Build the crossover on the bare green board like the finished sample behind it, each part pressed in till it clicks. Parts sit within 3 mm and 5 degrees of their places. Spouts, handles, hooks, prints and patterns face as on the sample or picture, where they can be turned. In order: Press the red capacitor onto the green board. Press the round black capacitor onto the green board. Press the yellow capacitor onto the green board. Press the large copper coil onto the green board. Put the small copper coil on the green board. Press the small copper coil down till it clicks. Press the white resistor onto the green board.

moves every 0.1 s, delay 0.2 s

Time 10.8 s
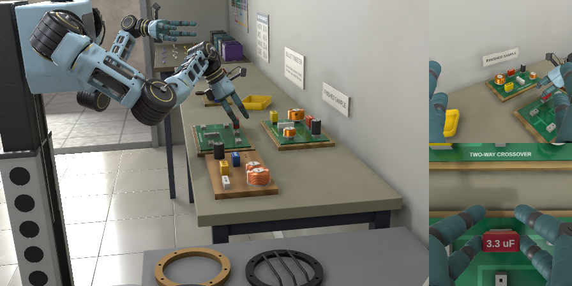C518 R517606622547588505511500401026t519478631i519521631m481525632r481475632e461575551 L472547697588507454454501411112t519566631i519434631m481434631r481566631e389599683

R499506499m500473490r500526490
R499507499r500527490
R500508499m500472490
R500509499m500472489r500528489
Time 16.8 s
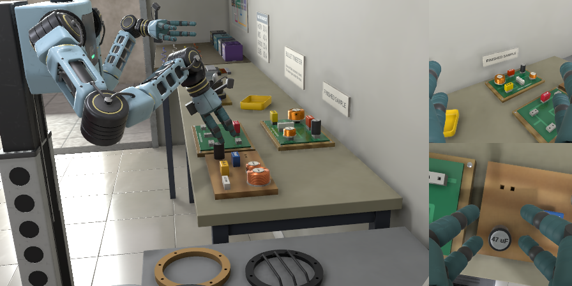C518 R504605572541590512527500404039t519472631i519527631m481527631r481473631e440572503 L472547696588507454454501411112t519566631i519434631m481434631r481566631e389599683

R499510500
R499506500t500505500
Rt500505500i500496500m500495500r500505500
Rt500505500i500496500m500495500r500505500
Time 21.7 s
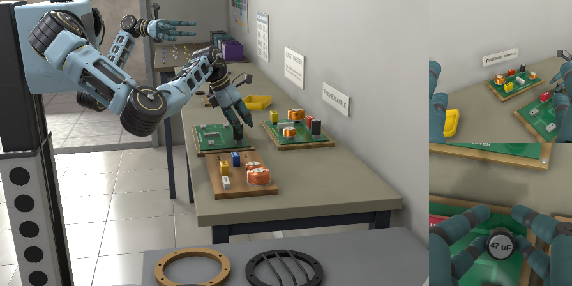C518 R518608602541590512527500404019t519482631i519518631m481520631r481480631e457576531 L472547696588507454454501411112t519566631i519434631m481434631r481566631e389599683

R500510499r500519493
Rm500479493
Rr500520493
hold
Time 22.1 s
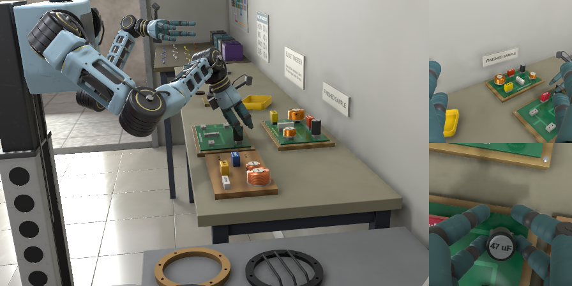C518 R518608602541590512527500404019t519482631i519518631m481520631r481481631e457576531 L472547696588507454454501411112t519566631i519434631m481434631r481566631e389599683

Rm500478493
Rm500478493
Rm500477492r500521493
R500507500t500488499i500512500m500490495r500508495
R499504499t500482500i500517500m500497497r500500497
R499502499m500500497r500497498
R499499499t500492500m500503499r500495499
R498497500i500504500m500505500r500494500
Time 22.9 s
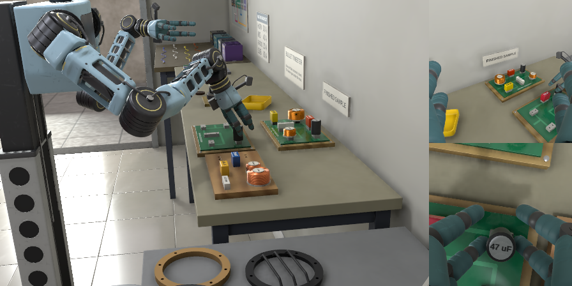C518 R518609601541591512527500404043t519470631i519529631m481521630r481479629e457576531 L472547696588507454454501411112t519566631i519434631m481434631r481566631e389599683

R498496500m500507501r500492501
Rm500510502r500490502
Rm500510502r500491502
hold
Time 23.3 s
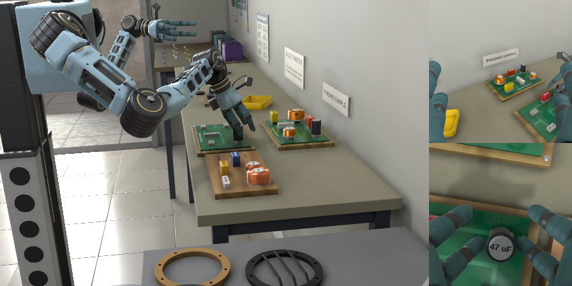C518 R518609602541590512527500404053t519465631i519535631m481526630r481472629e457576531 L472547696588507454454501411112t519566631i519434631m481434631r481566631e389599683

hold
hold
R498491499500501500500
R498483497t500501500i500499500m500499500r500501500
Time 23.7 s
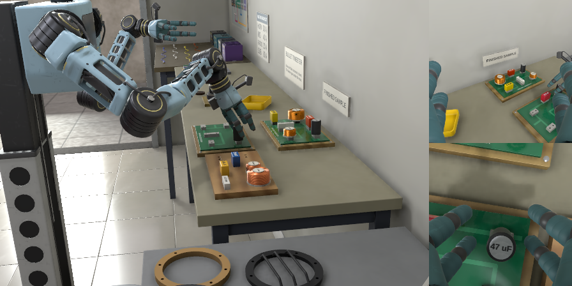C518 R518608602541590512527500404053t519465631i519535631m481534631r481465631e457576531 L472547696588507454454501411112t519566631i519434631m481434631r481566631e389599683

R496474488500502499500t500505499i500492499m500492499r500508499
R494472475500503499500t500501500i500499500m500499500r500501500
R491477458500504499500t500507499i500490499m500490498r500510499e491492466
R488485444500505498500t500499500i500502500m500503500r500498500e482492454
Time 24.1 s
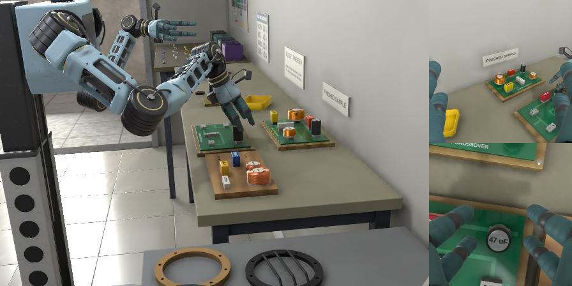C518 R517602599542590511526500403047t519468631i519531631m481530631r481469631e457575529 L472547697588507454454501411112t519566631i519434631m481434631r481566631e389599683

R487493435500505498500
R486497432500505498500t500497501i500505501m500505501
R486499431500505498500
R485500431500505498500
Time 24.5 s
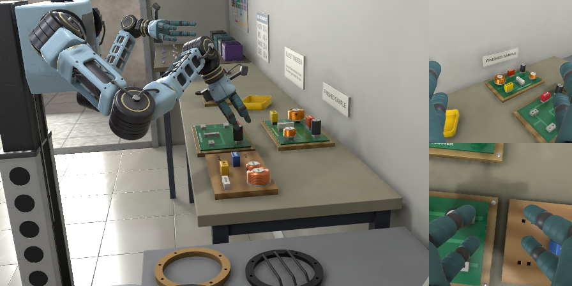C518 R514598579545589509520500402048t519467631i519532631m481532631r481468631e450572513 L472547696588507454453501412112t519566631i519434631m481434631r481566631e389599683

R485502431500505498500e456471447
R486504432500505498500e455463450
R487508439500505498500e458459457
R489513448500504499500e464459466
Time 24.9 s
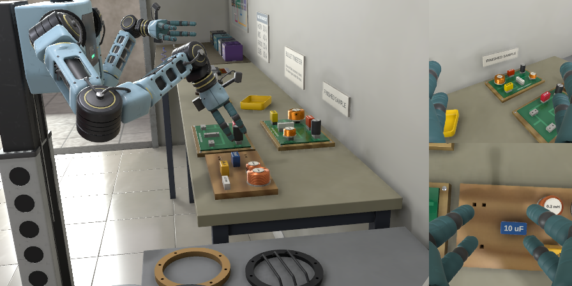C518 R509598556548588507515500401050t519467631i519533631m481533631r481467631e436564494 L472547696588507454453501412112t519566631i519434631m481434631r481566631e389599683

R492516463500503499500
R495516478
R497511490
R498506496499501500500
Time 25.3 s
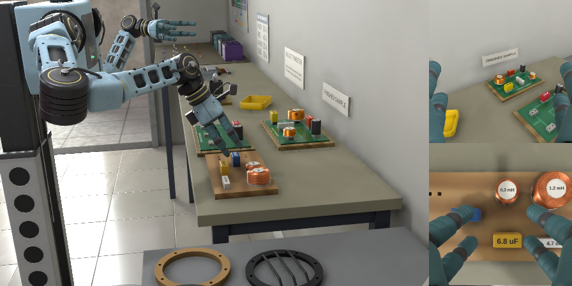C518 R507603542549587506511501401050t519467631i519533631m481533631r481467631e426553485 L472547696588507454453501411112t519566631i519434631m481434631r481566631e389599683

hold
hold
hold
hold
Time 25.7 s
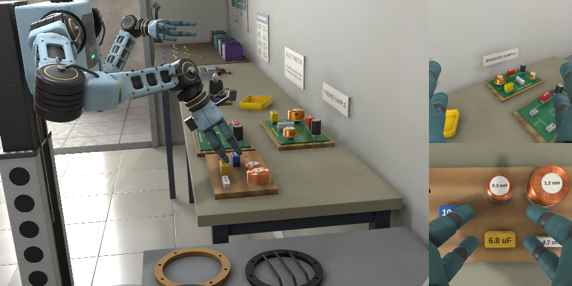C518 R507605541549587505510500401050t519467631i519533631m481533631r481467631e425553485 L472547696588507454454501411112t519566631i519434631m481434631r481566631e389599683

R499503501
R499507501
R499513501
R498517500
R498517500
R499514500t500506500i500494500m500494500r500506501
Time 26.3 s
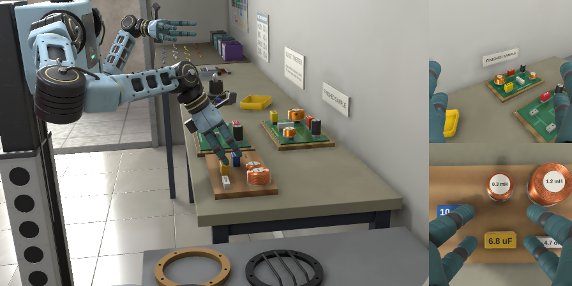C518 R507608541549587505510500401050t519467631i519533631m481533631r481467631e425554486 L472547696588507454454501411112t519566631i519434631m481434631r481566631e389599683

R499509501t500503499i500495499m500495499r500505500
R499505500t500515496i500478494m500478494r500522495
Rt500505500i500495500m500495500r500505500
Rt500504501i500497501m500501501r500499501
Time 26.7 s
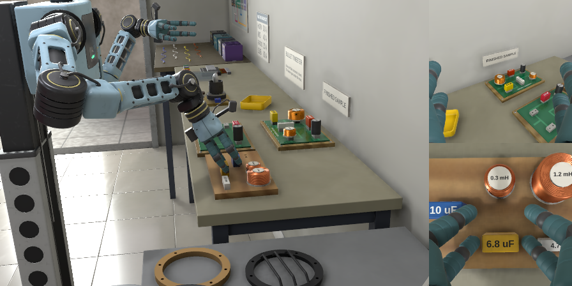C518 R507612541549587505510500401042t519471631i519529631m481529631r481472631e425556486 L472547696588507454454501411112t519566631i519434631m481434631r481566631e389599683

R499500500t500500501i500499501m500496500r500505499
Rt500514495i500478492m500475492r500526491
Rt500526488i500462479m500459479r500542479
Rt500525487i500463476m500456475r500544475
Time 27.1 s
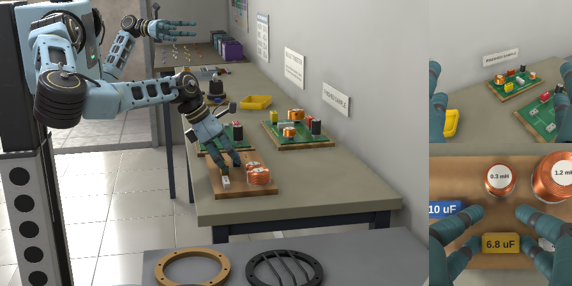C518 R506612541549587505510500401027t519478631i519521630m481527631r481474631e425556486 L472547696588507454454501411112t519566631i519434631m481434631r481566631e389599683

R499496500501500499500t500489505i500517507m500496501r500503501
R499490500501499499500m500495501r500504501
R498482507t500488505i500520508m500494500
R496474518i500511503m500492499r500507499
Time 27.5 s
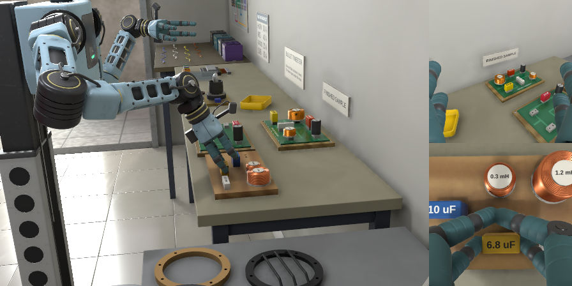C518 R507612541549587505510500401002t519487628i519506625m481526631r481474631e424555486 L472547696588507454454501411112t519566631i519434631m481434631r481566631e389599683

R493473534m500491499r500508499
R490480551m500491498r500509498
R488488562m500490497r500510497
R488494569m500489497r500511497
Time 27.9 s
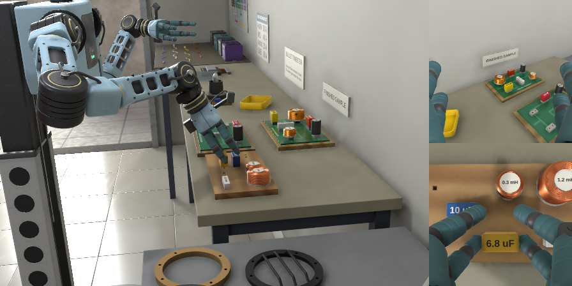C518 R505605548550587506511501401026t519479631i519521631m481526632r481474633e428560489 L472547696588507454454501411112t519566631i519434631m481434631r481566631e389599683

R487497571r500512497e535541550
R487498571m500488497r500513497e535535554
R486499571m500487496r500514496e533529557
R486499571m500486496e530525560
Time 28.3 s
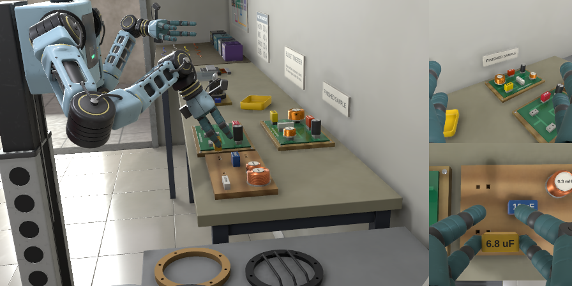C518 R501603570549587506511500401027t519479631i519521631m481526632r481474632e439574505 L472547696588507454454501411112t519566631i519434631m481434631r481566631e389599683

R486499571r500515496e527520563
R486499570m500485495r500516495e524515564
R486499570m500484495r500517495e520510564
R486499570m500483495e516506565
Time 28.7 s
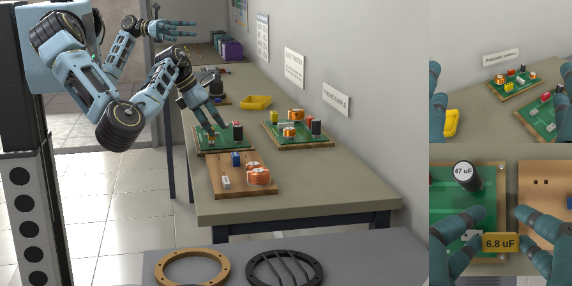C518 R497603594550587505511500401027t519478631i519521631m481525632r481474632e449582525 L472547696588507454454501411112t519566631i519434631m481434631r481566631e389599683

R486499570r500518494e512502565
R486499569m500482494r500519494e508498564
R487500567m500481494e504495561
R487501562501500500500m500480494r500520493e501493556
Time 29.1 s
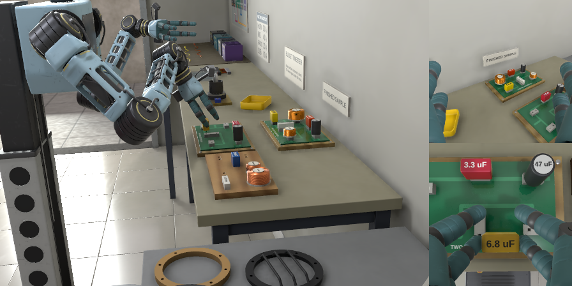C518 R492603617550587505511500401027t519478631i519521631m481525632r481475632e453583547 L472547697588507454454501411112t519566631i519434631m481434631r481566631e389599683

R489503551
R492504536m500479493r500521493
R495504522m500478493r500522493
R497503510
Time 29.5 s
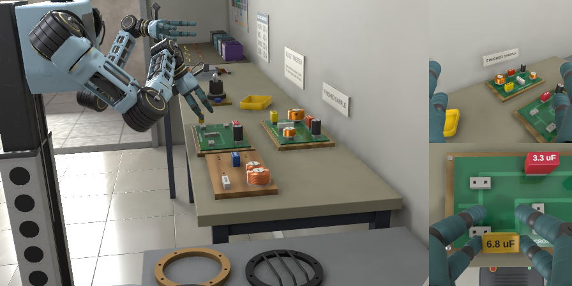C518 R488603637550587505510499401027t519478631i519521631m481525632r481475632e453581564 L472547697588507454454501411112t519566631i519434631m481434631r481566631e389599683

Rm500477492r500523492
Rm500476492r500524492
Rm500475491
Rr500525491
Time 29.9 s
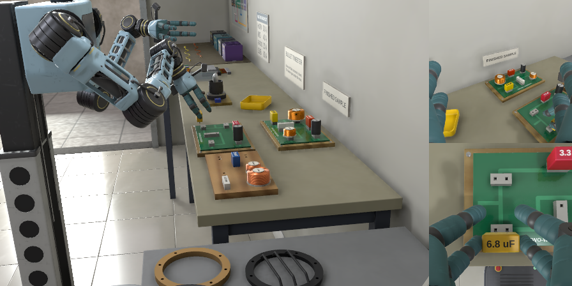C518 R488605641550587505511500401027t519478631i519521631m481525632r481475632e452581566 L472547696588507454454501411112t519566631i519434631m481434631r481566631e389599683

Rm500474491
Rm500473490r500526490
Rr500527490
R500499498m500472490
Rm500471489r500528489
hold
Rm500470489r500529489
Rm500470488r500530488
R499500499m500469488
Rr500531487
R502501499m500468487
R506502499m500467487r500532487
R507503499500500499500m500467486r500533486
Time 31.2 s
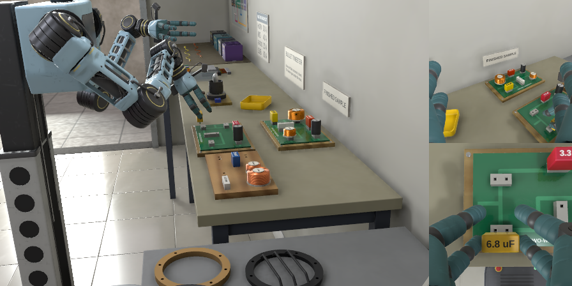C518 R488605641550587506511500401027t519478631i519521631m481525632r481475632e452581566 L472547697588507454454501411112t519566631i519434631m481434631r481566631e389599683

R506503499m500466486
R503504499r500534485
R501504499m500465485
R499505499r500535485
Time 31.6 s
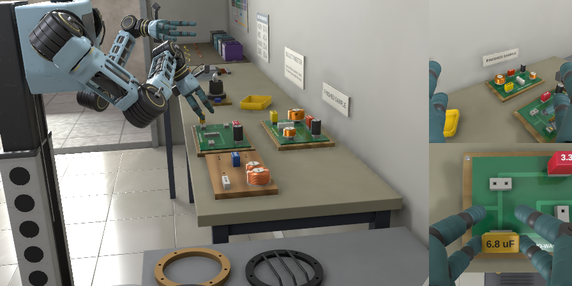C518 R490606641550586505511500401027t519478631i519521631m481525632r481475632e453581566 L472547697588507454454501411112t519566631i519434631m481434631r481566631e389599683

R499505499m500464484r500535484
R499506499r500536484
R499507499m500464483
R499508499m500463483r500537483
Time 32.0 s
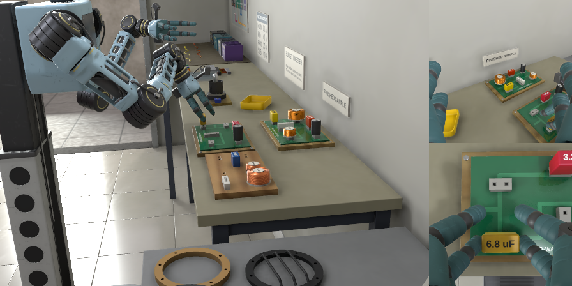C518 R490607641550586505511500401027t519478631i519521631m481525632r481475632e452581565 L472547697588507454454501411112t519566631i519434631m481434631r481566631e389599683

R500509499
R500510499m500462482r500538482e493506501
R500510499e491507501
R500511499m500461481r500539481e492507501
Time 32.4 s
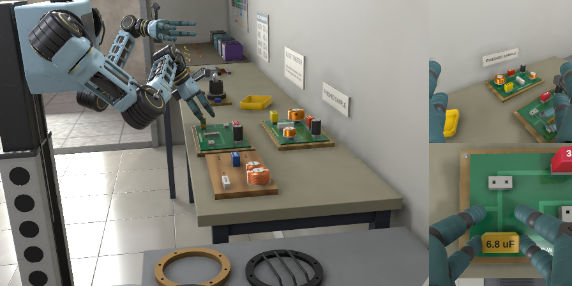C518 R490609641550586505511500401027t519478631i519521631m481525632r481475632e451582565 L472547696588507454454501411112t519566631i519434631m481434631r481566631e389599683

R500512499
Rm500460481r500540481
R501512499
Rm500460480
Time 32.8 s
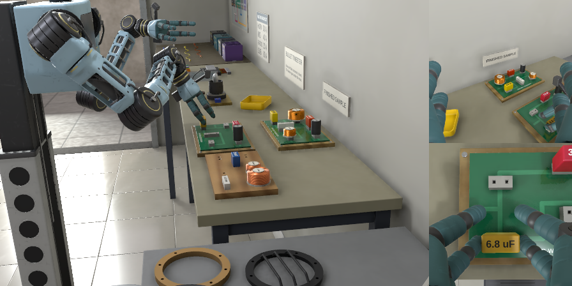C518 R490610641550586506511500401027t519478631i519521631m481525632r481475631e450583566 L472547696588507454454501411112t519566631i519434631m481434631r481566631e389599683

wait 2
R500507499t500493500i500507500m500466483r500534483
R499504499t500481500i500519500m500477490r500523490
R499502499m500480491r500520491
R499501499m500483493r500517493
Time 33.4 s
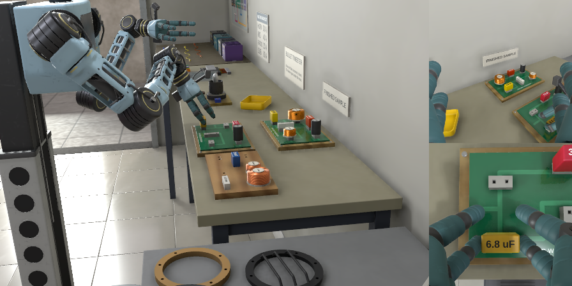C518 R491610641550586506511500401040t519471631i519527631m481525631r481475631e450583566 L472547696588507454454501411112t519566631i519434631m481434631r481566631e389599683

R498500499m500485494r500514494
Rm500487496r500512496
Rm500490497r500509497
R498499499m500493498r500507498
Rm500496499r500504499
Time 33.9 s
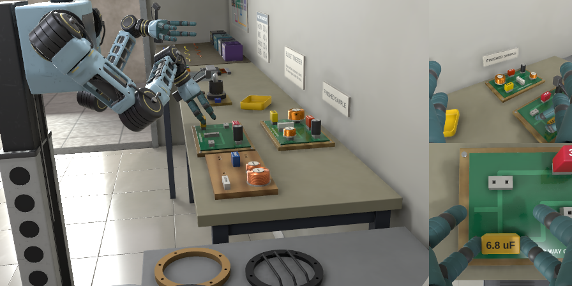C518 R491610641550586505511500401064t519460631i519540631m481526630r481474629e450583566 L472547697588507454454501411112t519566631i519434631m481434631r481566631e389599683

Rm500498499r500501499
Rm500501500r500499500
Rm500503500r500496500
Rm500505501r500494501
Rm500508501r500491501
Rm500510501r500490501
Rm500509501r500492501
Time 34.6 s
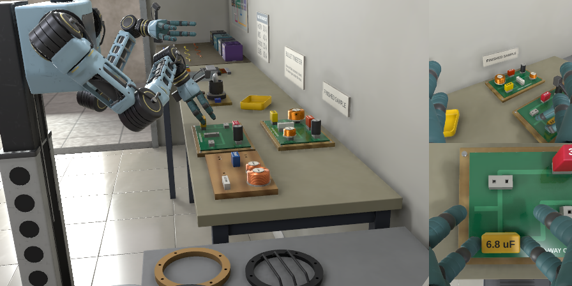C518 R490610641550586505511500401064t519460631i519540631m481530630r481470630e450583566 L472547697588507454454501411112t519566631i519434631m481434631r481566631e389599683

hold
R499496498r500497500
R499489498500500501500m500502500r500498500
R501481492t500504500i500495500m500495500r500505500
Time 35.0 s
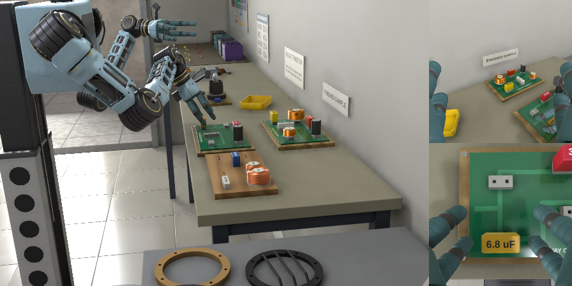C518 R490610641550586505511500401064t519460631i519540631m481539631r481461631e450583566 L472547697588507454454501411112t519566631i519434631m481434631r481566631e389599683

R504474482500499501500t500514499i500479497m500478497r500522497
R508475466500498501500t500506500i500492500m500492500r500508500
R512481451t500500501i500501500m500502500r500498500e508501461
R515490439499498501500t500495501i500508501r500491501e505503450
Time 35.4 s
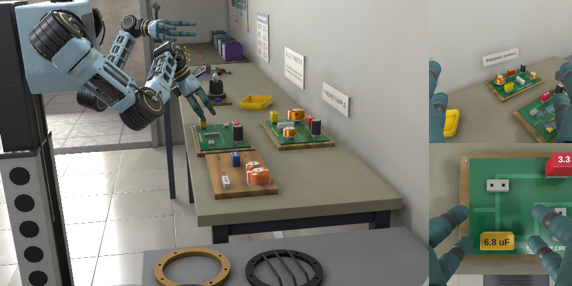C518 R491603638549587506511500401046t519468631i519530630m481529630r481471630e451583563 L472547697588507454454501411112t519566631i519434631m481434631r481566631e389599683

R517496434499498501500e501503444
R517499432499497501500e497502442
R517499432499497501500e493500441
R517500431499497501500e490497442
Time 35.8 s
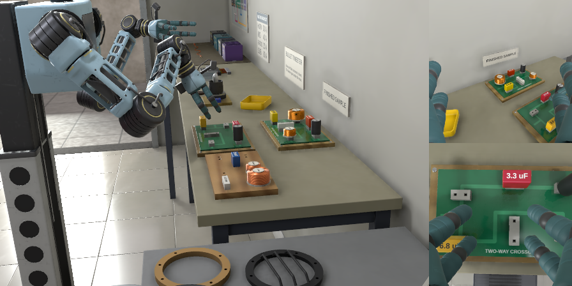C518 R496600619548587507514500401054t519464631i519535631m481535631r481465631e452584546 L472547696588507454453501411112t519566631i519434631m481434631r481566631e389599683

R517500431499498501500e487494443
R518500431499498501500
R517499432499497501500
R517499432499497501500
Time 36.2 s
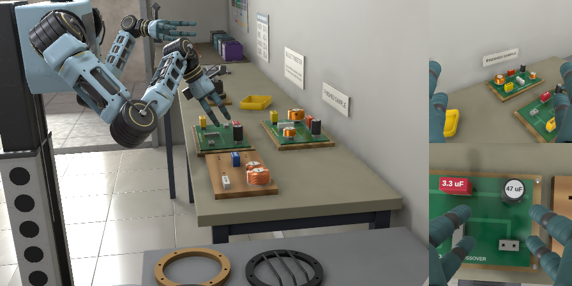C518 R503600597547588509518500402055t519464631i519536631m481536631r481464631e448582526 L472547697588507454453501411112t519566631i519434631m481434631r481566631e389599683

R517499433499497501500
R517500433499498501500e479480454
R517500433499498501500
R517499432500498501500
